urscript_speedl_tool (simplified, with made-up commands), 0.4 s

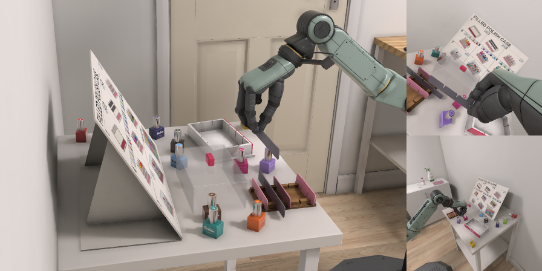R 138 523 1202, -7 100 -4, -95 -7 -31, 0, tips 20 48 148, 31 65 150, 9 65 150, -13 50 71. Base. Camera 632, 1 42 91, 100 -2 0

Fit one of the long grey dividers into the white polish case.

speedl(in_tool([-0.230, 0.051, 0.002, 0.00, 0.02, -0.13]), a=5)
rq_move(255)
set_thumb([0.000, 0.000, 0.000])
set_index([0.000, 0.000, 0.000])
set_middle([0.000, 0.000, 0.000])
set_ring([0.000, 0.003, -0.006])
set_base([0.000, 0.000, 0.000])
